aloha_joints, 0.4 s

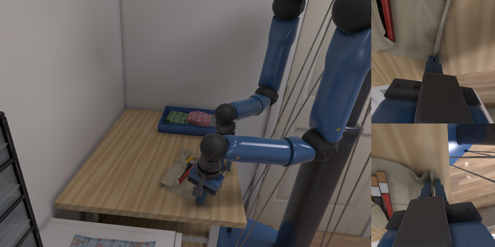R joints -47 -3 100 7 -100 144, 283 43 18, -13 5 -99, -98 11 14, 15. L joints 9 -8 106 10 -95 -130, 392 226 20, 6 -16 -99, -84 52 -13, 2. Torso joints 788. Base. Camera 480 828 583, -3 -90 -44, -100 0 6
[0.154, -0.147, 1.842, 0.169, -1.660, -2.270, 0.02, -0.817, -0.046, 1.739, 0.131, -1.749, 2.518, 0.16, 0.788, 0.000, 0.000, 0.000]

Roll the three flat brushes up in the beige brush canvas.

[0.154, -0.148, 1.842, 0.169, -1.660, -2.270, 0.03, -0.822, -0.048, 1.739, 0.131, -1.747, 2.523, 0.21, 0.788, 0.000, 0.000, 0.000]
